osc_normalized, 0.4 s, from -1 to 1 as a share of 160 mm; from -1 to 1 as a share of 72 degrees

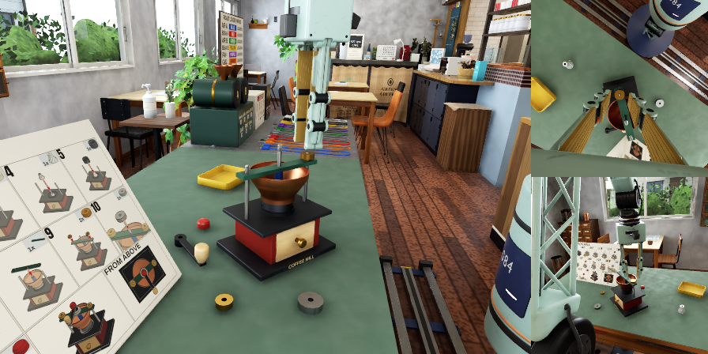R 546 -12 228, 0 0 -100, -44 90 0, 45. Camera 503 674 380, 17 -93 -34, -98 -19 2

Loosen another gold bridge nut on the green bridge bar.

[-0.007, -0.002, -0.046, 0.000, 0.000, 0.000, 0.49]
